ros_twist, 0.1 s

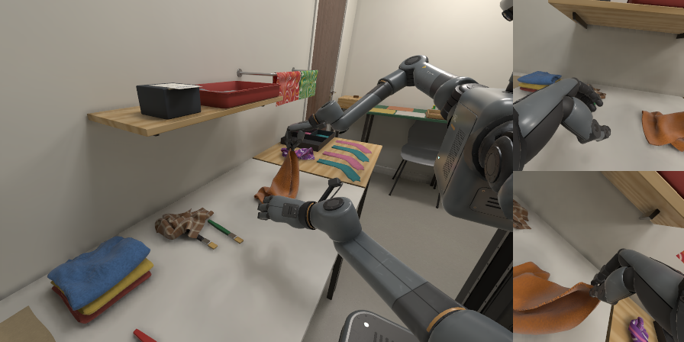R 624 -213 976, 22 2 -98, 97 13 22, 0, tips 19 36 124, 24 54 126, 6 52 125, -13 48 121. L 490 176 924, 42 -60 -68, -89 -41 -20, 41, tips 17 -18 124, 26 -76 124, 6 -76 125, -15 -76 121. Base. Camera 262 688 1317, 46 -77 -43, -85 -52 2

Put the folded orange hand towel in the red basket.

right_twist: {linear: {x: 0.000, y: 0.000, z: 0.000}, angular: {x: 0.00, y: 0.00, z: 0.00}}
right_gripper: {position: 0.000}
right_thumb: {thumb_x: 0.000, thumb_y: 0.000, thumb_z: 0.000}
right_index: {index_x: 0.000, index_y: 0.000, index_z: 0.000}
right_middle: {middle_x: 0.000, middle_y: 0.000, middle_z: 0.000}
right_ring: {ring_x: 0.000, ring_y: 0.000, ring_z: 0.000}
left_twist: {linear: {x: 0.055, y: -0.109, z: -0.028}, angular: {x: 0.08, y: 0.07, z: -0.25}}
left_gripper: {position: 0.041}
left_thumb: {thumb_x: 0.000, thumb_y: 0.000, thumb_z: 0.000}
left_index: {index_x: 0.000, index_y: 0.000, index_z: 0.000}
left_middle: {middle_x: 0.000, middle_y: 0.000, middle_z: 0.000}
left_ring: {ring_x: 0.000, ring_y: 0.000, ring_z: 0.000}
cmd_vel: {linear: {x: 0.000, y: 0.000}, angular: {z: 0.00}}
